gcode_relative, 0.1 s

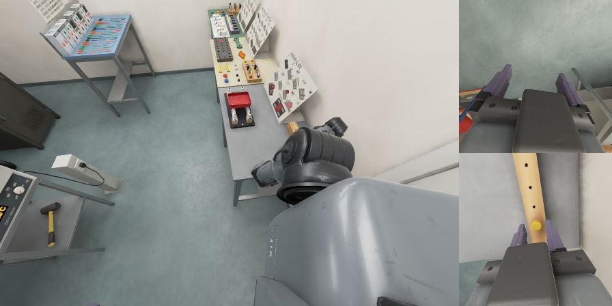R -152 -634 962, 11 -28 -95, -93 -36 0, 41. L 579 275 971, 0 0 -100, 0 -100 0, 94. Base. Head -77 60. Camera 175 -65 1674, 11 -49 -87, -98 -22 0

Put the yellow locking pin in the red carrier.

T1 G91 G1 X-0.2 Y1.0 Z-9.0
